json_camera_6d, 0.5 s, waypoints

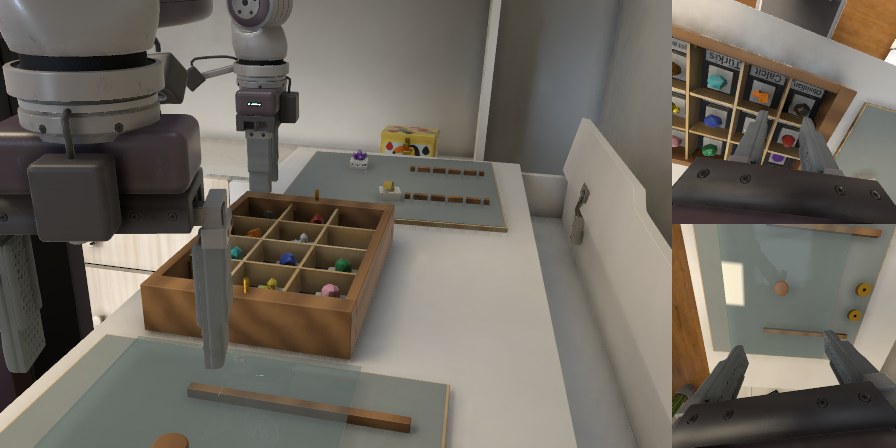R -120 64 346, -2 93 37, 100 0 6, 94. L -97 -63 834, -2 93 37, 8 -37 93, 40. Base. Camera 361, 2 -93 -37
{"right": {"position": [-0.120, 0.064, 0.346], "rotation": [-0.057, -0.368, 0.928, 0.998, -0.004, 0.059], "gripper": 0.094}, "left": {"position": [-0.097, -0.063, 0.834], "rotation": [-0.997, -0.048, 0.068, 0.081, -0.366, 0.927], "gripper": 0.040}, "base": [0.000, 0.000, 0.000]}

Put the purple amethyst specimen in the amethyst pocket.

{"right": {"position": [-0.120, 0.064, 0.347], "rotation": [-0.057, -0.366, 0.929, 0.998, -0.003, 0.060], "gripper": 0.094}, "left": {"position": [-0.046, -0.116, 0.971], "rotation": [-0.891, 0.153, -0.428, -0.454, -0.338, 0.824], "gripper": 0.052}, "base": [0.000, 0.000, 0.000]}
